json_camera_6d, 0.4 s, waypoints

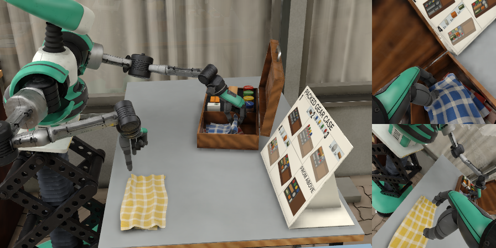R -166 104 1372, 4 89 46, -5 -46 89, 69, tips 15 5 125, 24 89 125, 6 89 125, -10 40 66, -21 39 59. L 189 -4 1780, 3 88 47, -99 -4 14, 0, tips 15 -40 123, 23 -56 124, 7 -55 125, -10 -43 56, -22 -42 51. Base. Camera 1702, -3 -89 -46
{"right": {"position": [-0.166, 0.104, 1.372], "rotation": [-0.998, 0.060, -0.020, -0.045, -0.459, 0.887], "gripper": 0.069, "thumb": [0.015, 0.005, 0.125], "index": [0.024, 0.089, 0.125], "middle": [0.006, 0.089, 0.125], "ring": [-0.010, 0.040, 0.066], "little": [-0.021, 0.039, 0.059]}, "left": {"position": [0.189, -0.004, 1.780], "rotation": [-0.137, 0.467, -0.874, -0.990, -0.036, 0.136], "gripper": 0.000, "thumb": [0.015, -0.040, 0.123], "index": [0.023, -0.056, 0.124], "middle": [0.007, -0.055, 0.125], "ring": [-0.010, -0.043, 0.056], "little": [-0.022, -0.042, 0.051]}, "base": [0.000, 0.000, 0.000]}

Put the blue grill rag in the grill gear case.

{"right": {"position": [-0.166, 0.104, 1.372], "rotation": [-0.998, 0.060, -0.020, -0.045, -0.460, 0.887], "gripper": 0.070, "thumb": [0.015, 0.005, 0.124], "index": [0.024, 0.089, 0.125], "middle": [0.006, 0.089, 0.125], "ring": [-0.010, 0.040, 0.066], "little": [-0.021, 0.039, 0.059]}, "left": {"position": [0.207, 0.007, 1.783], "rotation": [-0.135, 0.461, -0.877, -0.990, -0.040, 0.132], "gripper": 0.000, "thumb": [0.016, -0.049, 0.120], "index": [0.023, -0.052, 0.123], "middle": [0.006, -0.049, 0.122], "ring": [-0.010, -0.043, 0.056], "little": [-0.021, -0.042, 0.051]}, "base": [0.000, 0.000, 0.000]}
